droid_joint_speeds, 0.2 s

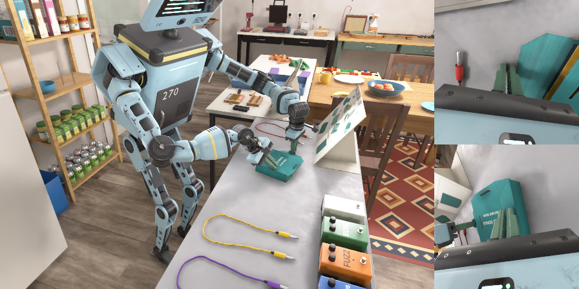R joints 69 14 -66 85 37 -56 -107, 572 51 55, 48 48 -74, -1 -84 -55, 4. L joints 78 34 -66 74 60 -89 -148, 564 283 17, 0 8 -100, -5 -100 -8, 6. Torso joints 460. Base. Camera 964 -875 716, -51 70 -50, 80 60 0

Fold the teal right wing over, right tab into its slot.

[0.00, 0.00, 0.00, 0.00, 0.00, 0.00, 0.00, 0.93, 0.05, -0.13, 0.02, -0.31, 0.17, -0.06, -0.32, 0.93, 0.000, 0.000, 0.000, 0.00]
